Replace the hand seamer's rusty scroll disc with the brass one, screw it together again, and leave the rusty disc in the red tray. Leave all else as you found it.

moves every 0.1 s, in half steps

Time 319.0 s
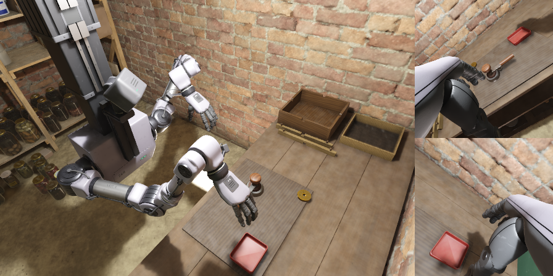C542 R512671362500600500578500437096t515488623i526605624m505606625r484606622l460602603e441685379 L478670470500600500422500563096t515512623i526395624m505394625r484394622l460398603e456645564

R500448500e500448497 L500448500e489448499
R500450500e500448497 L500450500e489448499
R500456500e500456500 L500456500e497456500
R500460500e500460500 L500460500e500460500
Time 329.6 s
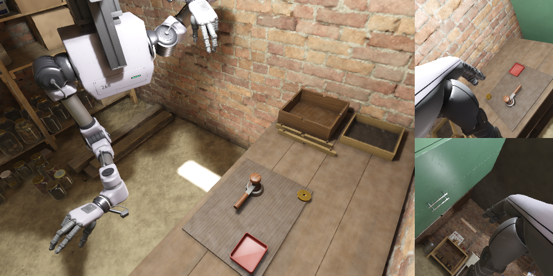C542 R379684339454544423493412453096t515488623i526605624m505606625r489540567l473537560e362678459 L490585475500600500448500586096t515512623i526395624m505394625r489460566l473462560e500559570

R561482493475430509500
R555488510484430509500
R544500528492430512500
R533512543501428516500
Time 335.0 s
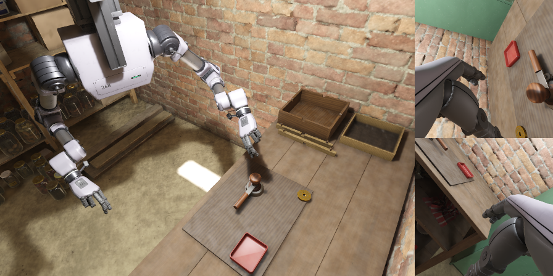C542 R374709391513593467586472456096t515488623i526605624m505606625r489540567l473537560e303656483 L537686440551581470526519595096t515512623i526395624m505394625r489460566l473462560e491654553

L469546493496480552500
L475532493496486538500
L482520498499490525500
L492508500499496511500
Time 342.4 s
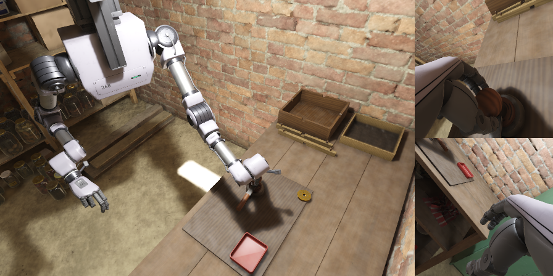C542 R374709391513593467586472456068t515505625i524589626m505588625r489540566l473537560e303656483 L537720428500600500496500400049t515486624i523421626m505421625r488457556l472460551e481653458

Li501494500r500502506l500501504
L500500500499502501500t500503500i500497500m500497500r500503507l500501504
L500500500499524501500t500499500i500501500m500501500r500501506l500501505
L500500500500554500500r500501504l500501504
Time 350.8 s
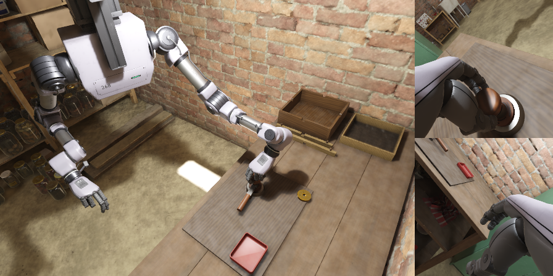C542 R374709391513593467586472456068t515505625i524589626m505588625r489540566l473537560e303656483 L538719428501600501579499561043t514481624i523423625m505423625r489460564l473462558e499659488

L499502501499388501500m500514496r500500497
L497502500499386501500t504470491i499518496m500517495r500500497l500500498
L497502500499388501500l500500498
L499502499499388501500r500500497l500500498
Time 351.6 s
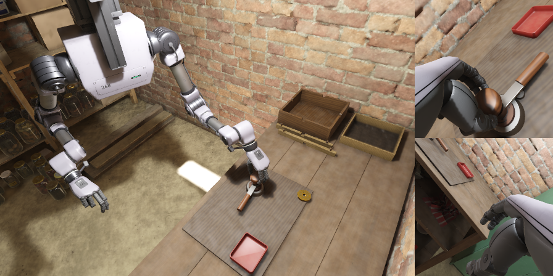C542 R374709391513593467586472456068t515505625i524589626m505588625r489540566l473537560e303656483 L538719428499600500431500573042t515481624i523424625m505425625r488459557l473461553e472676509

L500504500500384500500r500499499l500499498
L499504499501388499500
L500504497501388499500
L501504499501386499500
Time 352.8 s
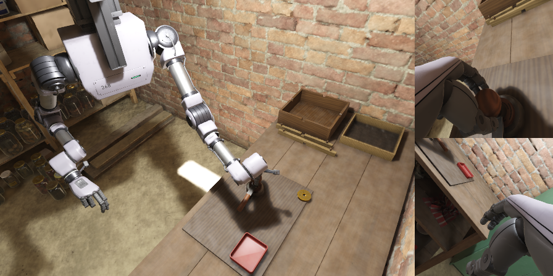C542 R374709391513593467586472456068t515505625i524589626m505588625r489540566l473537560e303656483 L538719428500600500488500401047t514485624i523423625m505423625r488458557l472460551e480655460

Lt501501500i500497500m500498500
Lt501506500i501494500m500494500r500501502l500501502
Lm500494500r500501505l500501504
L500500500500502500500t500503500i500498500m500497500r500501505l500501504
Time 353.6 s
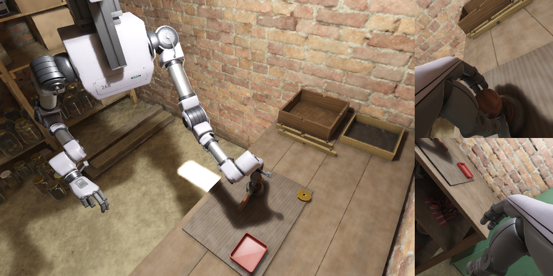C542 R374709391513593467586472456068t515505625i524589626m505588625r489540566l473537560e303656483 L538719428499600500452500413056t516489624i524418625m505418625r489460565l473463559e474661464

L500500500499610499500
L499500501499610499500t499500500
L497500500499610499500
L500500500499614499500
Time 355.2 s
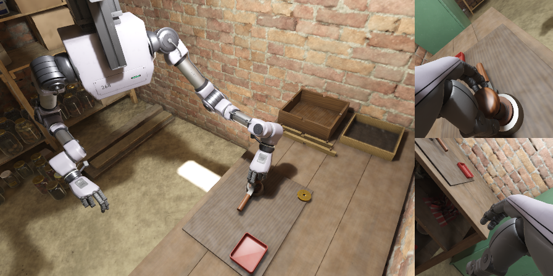C542 R374709391513593467586472456068t515505625i524589626m505588625r489540566l473537560e303656483 L538720428502600500564499577056t515489624i524418625m505418625r489460566l473463560e495665502

L501496499500612503500
L500498500501610504500t500498500i500501500m500501500
L499496499503596503500t500495500i500505500m500505500
L497494497503572503500t500492500i499508500m500508500
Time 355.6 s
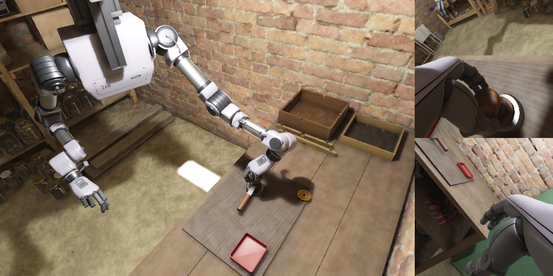C542 R374709391513593467586472456068t515505625i524589626m505588625r489540566l473537560e303656483 L538719428500600499599500514050t515486624i523421625m505421625r489460566l473463560e501652476

L499496501501520501500t500490500i499510500m500510500
L500496500503464500500t501495500i500502500m500501500
L500502503503422500500t502483497i500506499m500505498r500500497l500500498
L501502501501398501500t504472493i499512497m500511496
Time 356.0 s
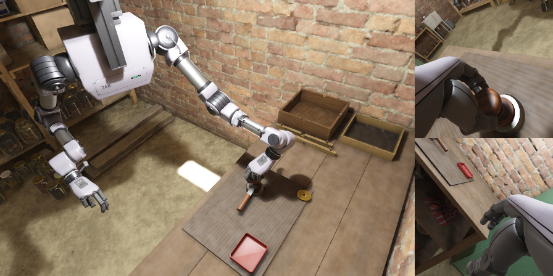C542 R374709391513593467586472456068t515505625i524589626m505588625r489540566l473537560e303656483 L538719428501600500590499543044t515482624i523422626m505423625r489460564l473463559e500655481

L499502501499390501500t503471492i499514497m500513496r500500497l500500497
L496502501499384501500t503470491i499519496m500517495r500500497
L497502500499386501500r500500497l500500498
L497502500499386501500r500500497l500500498
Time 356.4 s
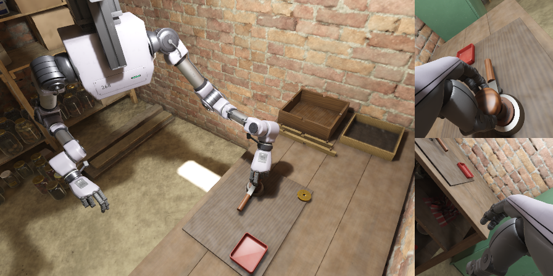C542 R374709391513593467586472456068t515505625i524589626m505588625r489540566l473537560e303656483 L538719428500600501528499596042t514481624i523423625m505424625r489460561l473463556e493666506

L497502500499386501500r500499497l500500498
L499504499499386501500
L499504499499386499500i499517497r500499497l500499498
L499502499499384499500
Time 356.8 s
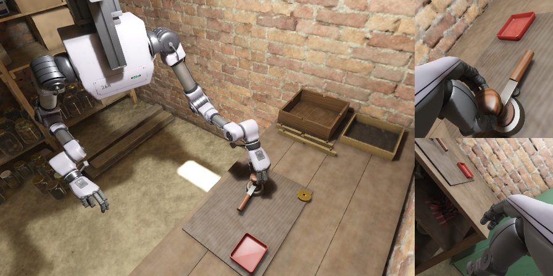C542 R374709391513593467586473456068t515505625i524589626m505588625r489540566l473537560e303656483 L538719428500600500448500585042t514481624i523424625m505424625r488459557l473462554e477674512

L500504500500384500500
L501504499500386500500t504469491r500499499l500499498
L501504499501388499500
L501504499501386499500
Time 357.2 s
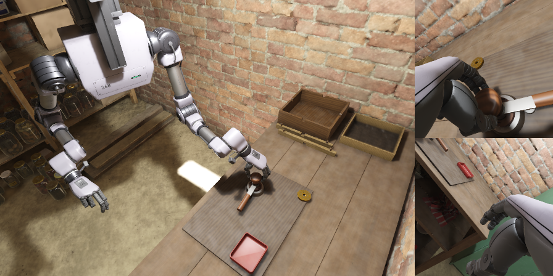C542 R374709391513593467586472456068t515505625i524589626m505588625r489540566l473537560e303656483 L538719428499600499402499519042t514482624i523424625m505425625r488458556l472461552e462677498

L501504499501386499500
L501504499503386500500t504468491m500514496r500499500l500499499
L500504500503386500500
L501502501501384499500t504474494i499513498m500512497
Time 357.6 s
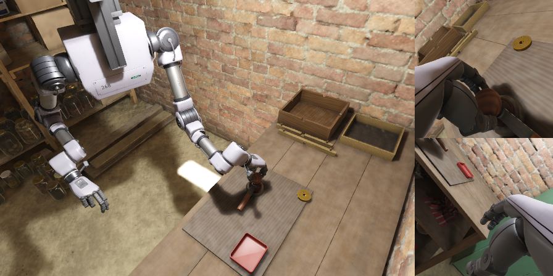C542 R374709391513593467586472456068t515505625i524589626m505588625r489540566l473537560e303656483 L538719428499600499420499439042t514482624i523424625m505425625r488457556l472460551e464671478

L501504501501386499500t502490498i500505499m500505499
L501504501501390501500t500501500i500499500m500500499r500501500l500501501
L501502501501402501500m500499500
L501502501503422500500t501500500i500499500
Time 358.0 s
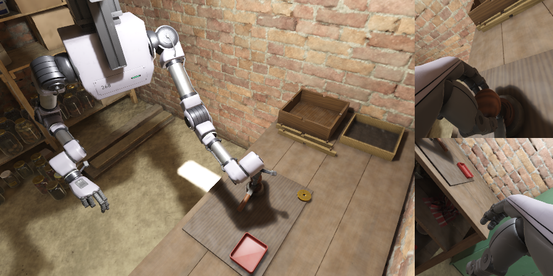C542 R374709391513593467586472456068t515505625i524589626m505588625r489540566l473537560e303656483 L538719428500600500483500402047t513485624i523423625m505423625r488458556l472461551e477658462

L499500501501454501500t501500500i500499500m500499500
Lt501501500i500497500m500498500
Lt501506500i501494500m500494500r500501502l500501502
Lt501505500i500495500m500495500r500501505l500501505
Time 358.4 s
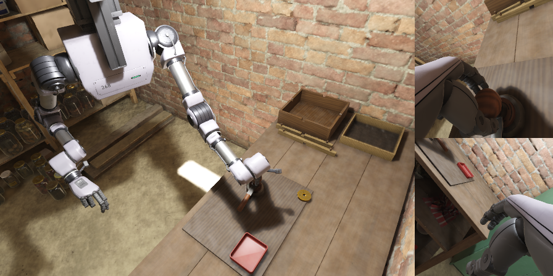C542 R374709391513593467586472456068t515505625i524589626m505588625r489540566l473537560e303656483 L538719428499600500496500400055t514488624i524419625m505419625r488459557l473462553e481654458

L501500501500502500500t501503500i500498500m500497500r500501505
L500500500500524500500t500499500m500501500r500501506l500501505
L500500500500552500500m500501500r500501505
L499502499500580500500r500501504l500500503
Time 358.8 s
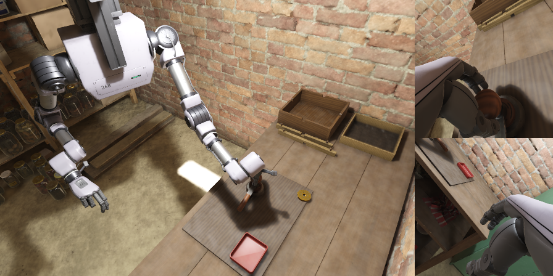C542 R374709391513593467586472456068t515505625i524589626m505588625r489540566l473537560e303656483 L538719428499600500470500405056t515489624i524418625m505418625r489460564l473463558e478658462

L499502499499602499500t500499500
L497500500499612499500r500500501
L499500501499612499500
L500500500499612499500
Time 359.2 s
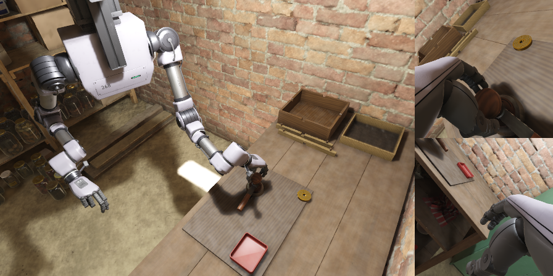C542 R374709391513593467586472456068t515505625i524589626m505588625r489540566l473537560e303656483 L538719428499600500410499457055t515488624i524418625m505418625r489460566l473462560e464671478

L500500500499610499500
L499500499499610499500
L500498500499610499500
L500498500497612500500
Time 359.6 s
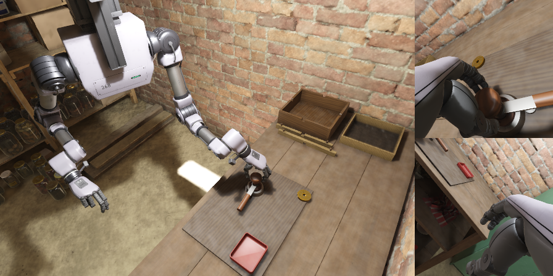C542 R374709391513593467586472456068t515505625i524589626m505588625r489540566l473537560e303656483 L538719428500600501407499537055t515488624i524418625m505418625r489460566l473462560e462677496

L500498500497614500500
L500498500499612501500
L500498500497610503500
L500498500497612503500
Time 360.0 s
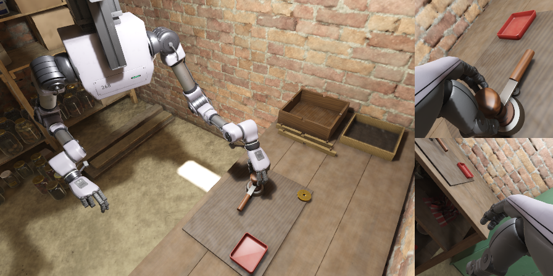C542 R374709391513593467586472456068t515505625i524589626m505588625r489540566l473537560e303656482 L538719428501600501466499594055t515488624i524418625m505418625r489460566l473462560e476674511

L501498501498610504500
L501498499498612504500
L503496500497610503500
L501496499500610503500
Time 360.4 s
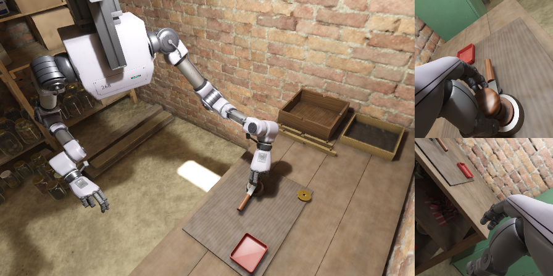C542 R374709391513593467586472456068t515505625i524589626m505588625r489540566l473537560e303656483 L538719429501600500547499588055t515488624i524418625m505418625r489460566l473462560e493666507

L501498499500610503500
L501498499500610503500
L500496500500610503500t500498500i500501500m500501500
L500494497501598501500t500495500i500505500m500504500
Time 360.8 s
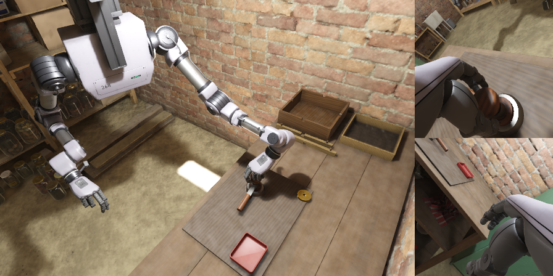C542 R374709391513593467586472456068t515505625i524589626m505588625r489540566l473537560e303656483 L538719428501600499596500528054t515487624i524418625m505419625r489460566l473462560e500656482

L497494497503574503500t500492500i499508500m500508500
L497496500503520503500t500490500i499510500m500510500
L500498500503462500500t501497500i500501500m500501500
L501502504501422499500t501485498i500506499m500504499r500499498l500500498
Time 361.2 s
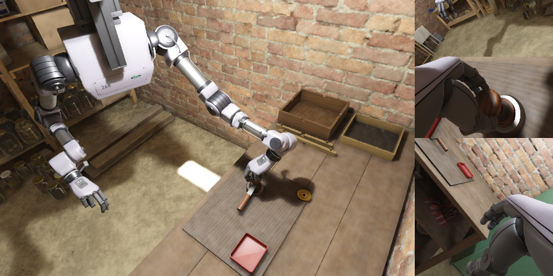C542 R374709391513593467586472456068t515505625i524589626m505588625r489540566l473537560e303656483 L538719428500600500596500526045t514483624i523423626m505423625r489460566l473462560e501651475

L500502503501400499500t503473494i499512498m500510497r500500497
L497502503501388501500t503471492i499515497m500513496r500500497l500500497
L497502500499386501500t504470491i498519496m500517495r500500497
L497504500499388501500t504470491r500500497l500500498
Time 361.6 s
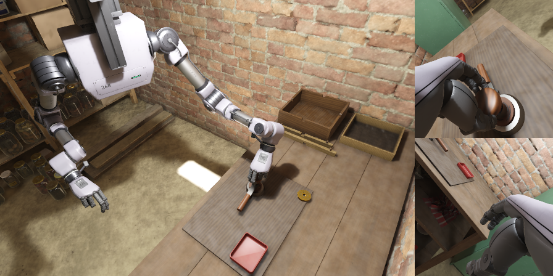C542 R374709391513593467586472456068t515505625i524589626m505588625r489540566l473537560e303656483 L538719428501600501548499588042t514480624i523423625m505423625r489460562l473462556e496664501

L497504500499388501500r500500497l500500498
L497504500499386501500r500500497l500500498
L499504499497386500500
L499504499499386499500t504469491r500499497l500499498
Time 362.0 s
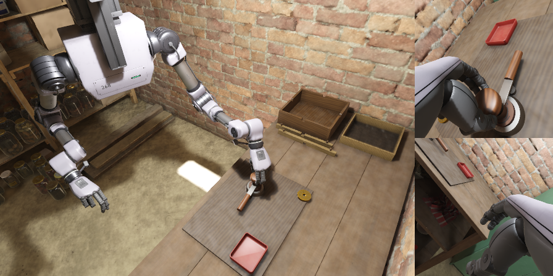C542 R374709391513593467586472456068t515505625i524589626m505588625r489540566l473537560e303656483 L538719428499600501476499597042t514481624i523424625m505424625r489460559l473462554e481672513

L499504499500388500500
L501504499500386500500
L501504499500386500500m500515496r500499499l500499498
L501504499501386499500
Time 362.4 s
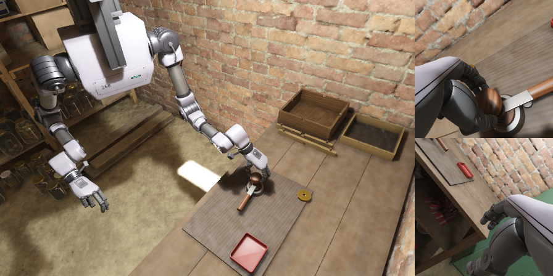C542 R374709391513593467586472456068t515505625i524589626m505588625r489540566l473537560e303656483 L538719428498600500412499548042t515481624i523424625m505425625r488459556l473461553e465677502

L501504499501386499500
L501504499501386499500
L501504499501388499500
L501504499501386499500
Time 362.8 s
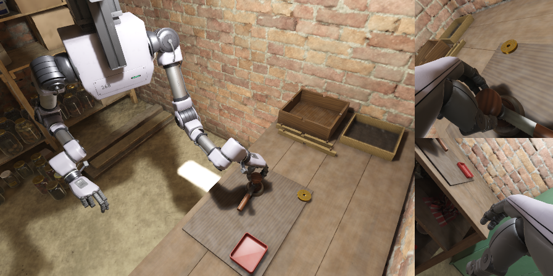C542 R374709391513593467586472456068t515505625i524589626m505588625r489540566l473537560e303656483 L538719428499600499410499457042t514482624i523425625m505425625r488458556l472460551e462673483

L501504501501388499500t504473493i499513498m500511497r500499500
L501504501503386500500t502490498i500505499m500504499
L501504501503388500500t501500500i500499500m500500501r500501500
L501504501503402500500t501500500m500499500r500501500
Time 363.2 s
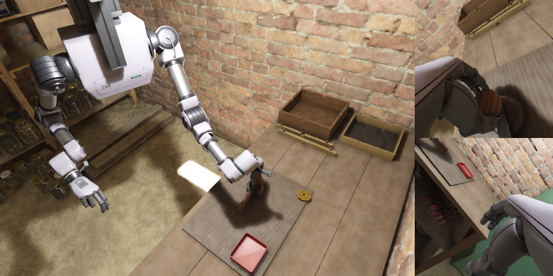C542 R374709391513593467586472456068t515505625i524589626m505588625r489540566l473537560e303656483 L538719428500600499469499405045t513484624i523423625m505424625r488458556l472460551e474662465

L501502501501422501500t501500500i500499500
L500500503501454501500t501500500i500499500m500500499
Lt501501500i500497500m500498500
Lt501506500i501494500m500494500r500501502l500501502
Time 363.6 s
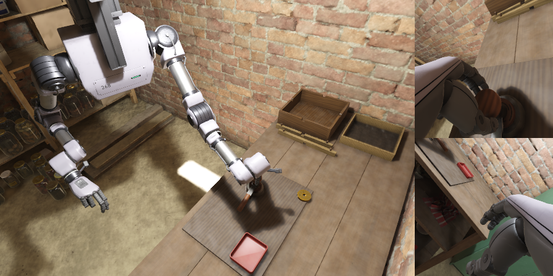C542 R374709391513593467586472456068t515505625i524589626m505588625r489540566l473537560e303656483 L538719428500600500496500400048t514486624i523422625m505422625r488458556l472460551e481654459

Li500495500r500501505l500501504
L500500500500502500500t501503500i500498500m500497500r500501505l501502505
L499500499500522500500t501500500r500501506l500501505
L499500499500548500500t500498500m500501500r500501505l500501504
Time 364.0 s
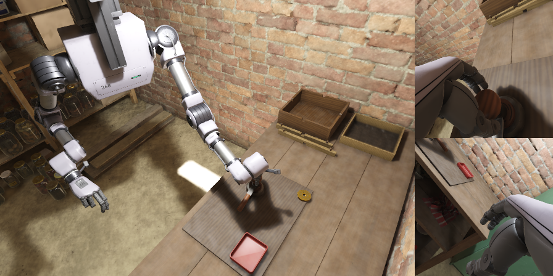C542 R374709391513593467586472456068t515505625i524589626m505588625r489540566l473537560e303656483 L538719428500600500490500401057t515490624i524418625m505417625r489460562l473462556e480655459

L499502499500574500500r500500504
L499502499500592500500t500499500
L500500500499600499500r500500501l500500501
L499500501499602499500
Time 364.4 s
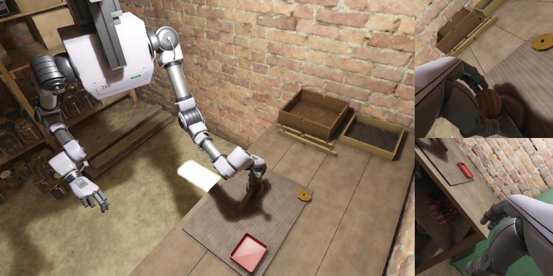C542 R374709391513593467586472456068t515505625i524589626m505588625r489540566l473537560e303656483 L538719428499600500425500433056t515489624i524418625m505418625r489460566l473463559e468667472

L499500501499600499500
L499500499500602500500
L500500500500602500500
L500500500497602500500
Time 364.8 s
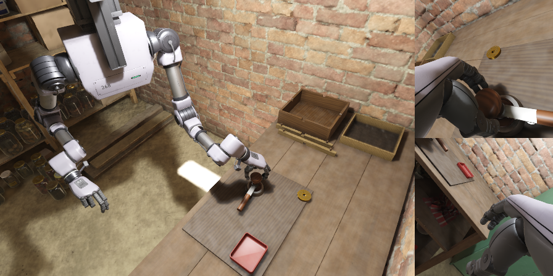C542 R374709391513593467586472456068t515505625i524589626m505588625r489540566l473537560e303656483 L538719428499600501400499504056t515489624i524418625m505418625r489460566l473463560e461675489

L500500500497600500500
L500500500497602500500
L500500500499602501500
L500500500499602501500
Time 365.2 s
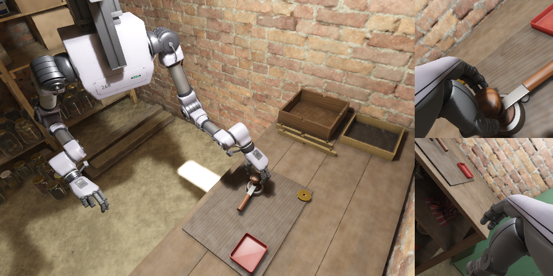C542 R374709391513593467586472456068t515505625i524589626m505588625r489540566l473537560e303656482 L538719428500600502430499571056t515489624i524418625m505418625r489460566l473463560e467677505

L500498500497602503500
L500498500497602503500
L500498500497602503500
L500498500498602504500
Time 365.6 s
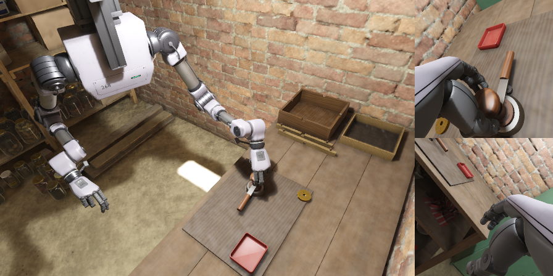C542 R374709391513593467586472456068t515505625i524589626m505588625r489540566l473537560e303656483 L537719428501600501489499599056t515489624i524418625m505418625r489460566l473463560e483671513

L503498500500602503500
L503498500500600503500
L500498500500602503500
L501496499500602503500t500498500i500501500m500501500
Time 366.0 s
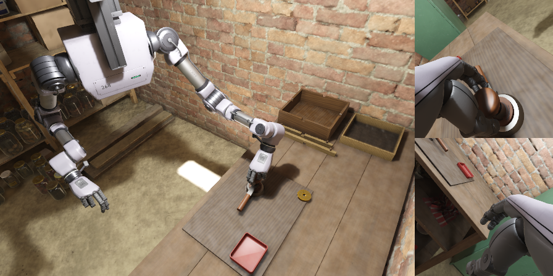C542 R374709391513593467586472456068t515505625i524589626m505588625r489540566l473537560e303656483 L538719429501600500568499573056t515489624i524418625m505418625r489460566l473463560e496664500

L500496497500588503500t500495500i500505500m500504500
L499496499501564504500t500492500i499508500m500508500
L499498501503516503500t500490500i499510500m500510500
L499498499501468501500t500494500i500502500m500502500
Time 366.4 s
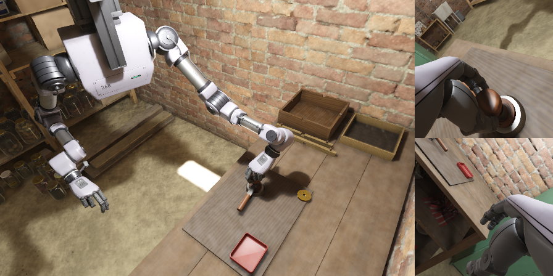C542 R374709391513593467586472456068t515505625i524589626m505588625r489540566l473537560e303656483 L538719428500600500587500550045t515484625i523424626m505424626r489460566l473463560e500657486

L499502501500430500500t501482497i500506499m500505498r500499498l500500498
L499502501500408500500t503470492i499512497m500511496r500500497
L499502501500398500500t504470492i499514497m500513496l500500497
L497502500499396501500t504468491i499517497m500516496r500500497
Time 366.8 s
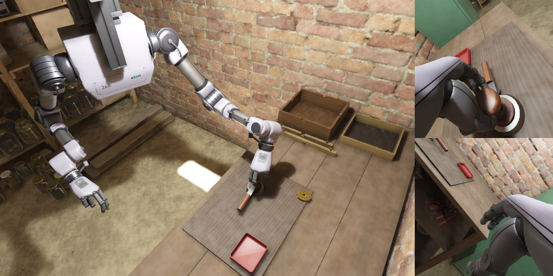C542 R374709391513593467586472456068t515505625i524589626m505588625r489540566l473537560e303656483 L538719428501600501546499589043t514481624i523423625m505423625r489460563l473463557e494665504

L499502499499396501500t505469491i499518497r500500497l500500498
L499502499499394501500l500500498
L499504499500396500500r500500497l500500498
L499504499500396500500
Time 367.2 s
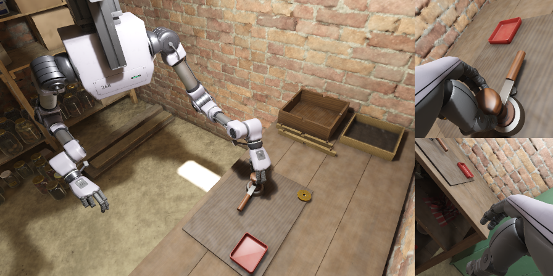C542 R374709391513593467586472456068t515505625i524589626m505588625r489540566l473537560e303656483 L538718428499600500462499592042t514482624i523424625m505424625r489460559l473463555e480673513

L499504499500398500500r500499497l500499498
L499504499501398499500
L499504499501396499500
L499504499501396499500r500499499l500499498
